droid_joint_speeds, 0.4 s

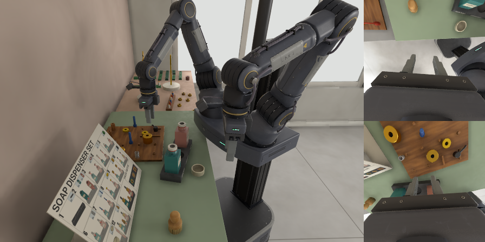R joints -25 25 -18 111 -16 50 64, 415 -174 175, 0 0 -100, -72 -70 0, 33. L joints -3 5 -5 105 -21 71 -35, 382 293 281, 0 0 -100, -63 -78 0, 46. Torso joints 520. Base. Camera 768 644 672, -47 -73 -50, -84 54 0

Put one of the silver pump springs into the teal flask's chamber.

[0.47, 0.44, 0.03, -0.63, 0.14, 0.04, -0.51, 0.70, 0.00, 0.00, 0.00, 0.00, 0.00, 0.00, 0.00, 0.58, 0.000, 0.000, 0.000, 0.000]
